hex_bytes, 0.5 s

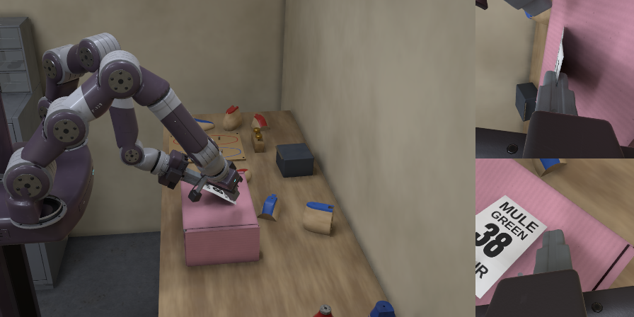R -9 777 1238, 33 83 44, 80 0 -60, 0. L -95 772 1296, 86 50 11, -50 87 -7, 0. Base. Camera 949, 0 47 88, 100 0 0

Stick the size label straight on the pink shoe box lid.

800800800800800800FFF80289F808800800800FFF800800800
